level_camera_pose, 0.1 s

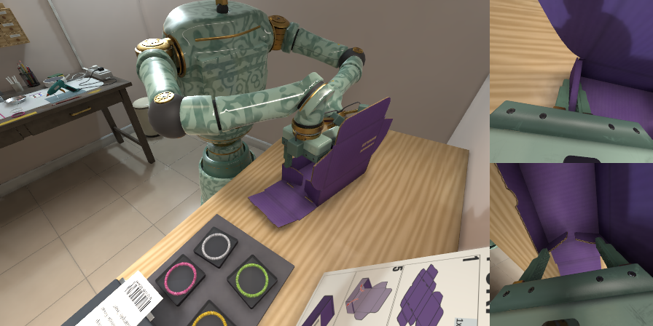R 123 402 444, 0 100 0, 60 0 -80, 88. L 307 448 534, 40 73 -55, -81 -1 -59, 9. Base. Camera 475, -4 63 77, 100 7 0
R531601361500600500560500420088 L577612384540573445419499441009 B500500500

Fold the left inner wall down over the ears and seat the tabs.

R531601361501600500557500418084 L577615383539573444419499441008
